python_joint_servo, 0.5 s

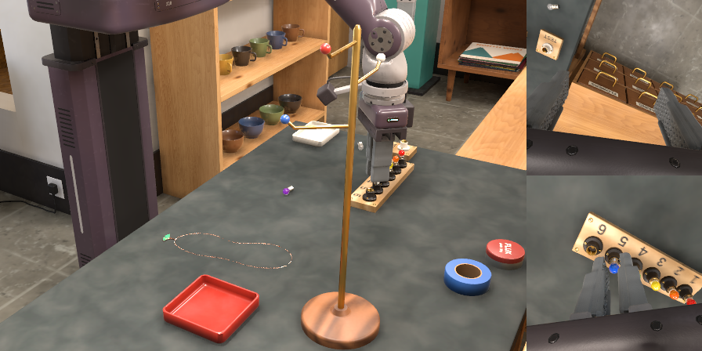R joints -3 79 2 48 0 51 -38, 611 -162 50, 0 0 -100, -64 77 0, 15. L joints -5 34 25 74 1 47 20, 528 150 202, 0 -1 -100, -28 96 -1, 94. Torso joints 777. Camera 946 -1073 526, -46 76 -45, 86 51 -1
right.servo_j([-0.047, 1.382, 0.037, 0.840, 0.005, 0.882, -0.655])
right.gripper.move(0.015)
left.servo_j([-0.079, 0.596, 0.431, 1.285, 0.013, 0.824, 0.350])
left.gripper.move(0.094)
torso.move(0.777)

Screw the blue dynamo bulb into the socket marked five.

right.servo_j([-0.048, 1.377, 0.041, 0.845, 0.005, 0.874, -0.668])
right.gripper.move(0.012)
left.servo_j([-0.079, 0.597, 0.430, 1.284, 0.013, 0.825, 0.350])
